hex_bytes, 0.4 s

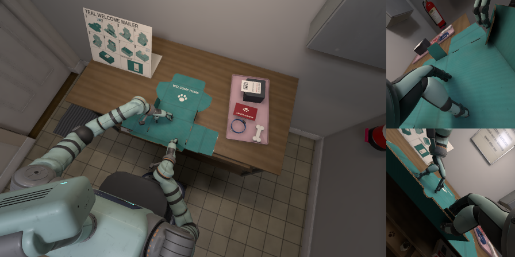R -91 944 222, 12 92 36, 21 -38 90, 22, tips 13 23 104, 17 57 105, 3 57 105. L -160 982 384, 5 99 -12, -98 3 -18, 77, tips 13 5 104, 18 -84 106, 3 -86 105. Base. Camera 1797, 1 95 32, 100 -1 0

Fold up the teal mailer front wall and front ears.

7F783475A800800800C268007E580680080C80480080080080080080080080080039B800800800800800800800800800800800800
